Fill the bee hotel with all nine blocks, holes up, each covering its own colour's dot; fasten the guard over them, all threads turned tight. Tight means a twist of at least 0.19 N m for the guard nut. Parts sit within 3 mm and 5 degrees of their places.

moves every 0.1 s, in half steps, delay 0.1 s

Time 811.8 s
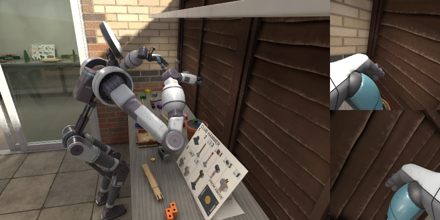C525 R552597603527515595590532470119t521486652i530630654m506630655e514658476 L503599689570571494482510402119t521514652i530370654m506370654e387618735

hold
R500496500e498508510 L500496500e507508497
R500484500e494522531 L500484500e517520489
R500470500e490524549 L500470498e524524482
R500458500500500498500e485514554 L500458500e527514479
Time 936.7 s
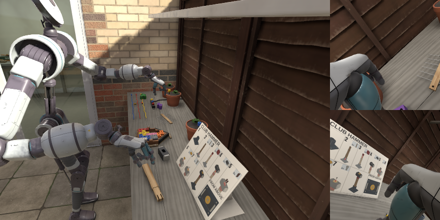C525 R479657435542588480584454471035t522519653i522596655m508554593e326627412 L491669692503600500400503508047t522488653i522395655m509446593e351620700

L501566525
L502554513
L501538506
L500522502
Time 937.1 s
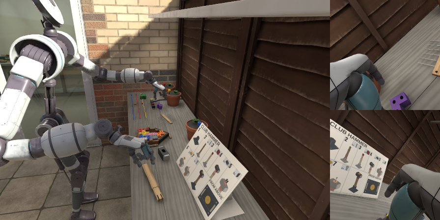C525 R479657435542588480584454471035t522519653i522596655m508554593e326627412 L491681696502600500400502509047t522488653i522395655m509446593e352623697

L500512500
hold
hold
hold
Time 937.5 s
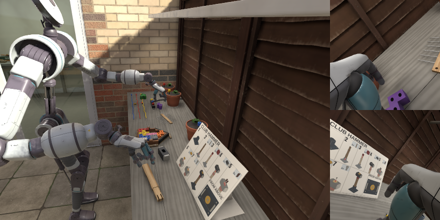C525 R479657435542588480584454471035t522519653i522596655m508554593e326627412 L491684697502600500400502509047t522489653i522395655m509446593e352623697

L496506499
L494514499500502500500t500497500i500501500
L492528500498504500500t500496500i500504500
L492536500498504500500t500495500i500503500
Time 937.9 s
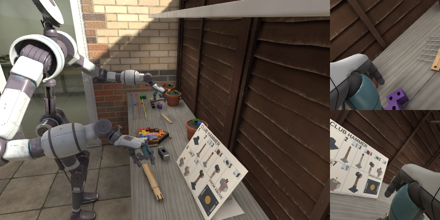C525 R479657435542588480584454471035t522519653i522596655m508554593e326627412 L491686696502600500401502510045t522486653i522397655m509446593e351624696

L494540501t500499500i499500500
L498534500i499500500
L500524500t500496500i501505500m500500499
L500516500t499500500i500501500m500500501
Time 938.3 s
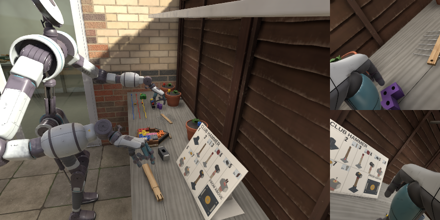C525 R479657435542588480584454471035t522519653i522596655m508554593e326627412 L490693696502600499401502511042t522484653i521399655m509446592e351626695

Lt499498500i500502500m499500500
Lt499500500i500499500m500500501
hold
Lt500499500i500502500
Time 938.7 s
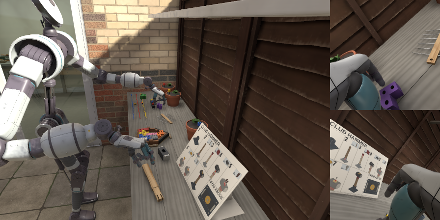C525 R479657435542588480584454471035t522519653i522596655m508554593e326627412 L490693696502600499401502511041t522484653i521400655m509446593e351626694

Lt500495500i500505500
hold
Li500505500
Li500506500
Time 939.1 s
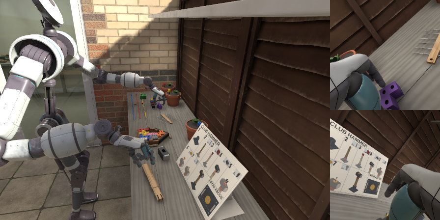C525 R479657435542588480584454471035t522519653i522596655m508554593e326627412 L490693696501600499401501511037t522483653i521405655m509446593e351626695

Lt500495500i501506500
Li501506500
Li501506500
Lt499494500i500506500
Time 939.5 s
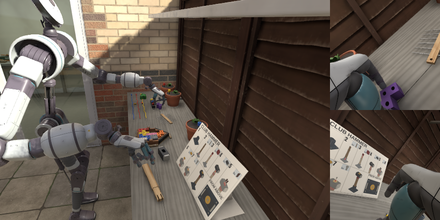C525 R479657435542588480584454471035t522519653i522596655m508554593e326627412 L490693696501600499401501511033t522483654i522412655m509446593e351626695

Li500502500
Lt500495499i500504499m500500499
Lt500490499i501508498m500500496
Lt501485498i502513497
Lm500500496
Lm500500496
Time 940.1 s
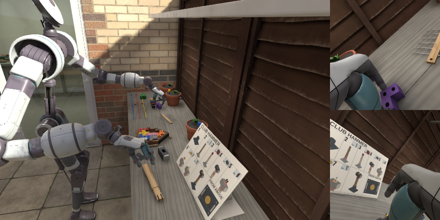C525 R479657435542588480584454471035t522519653i522596655m508554593e326627412 L490694696502600499401502511030t521481653i523415655m509445590e351626695

Lm500500496
Lm500500496
Lm500500496
hold
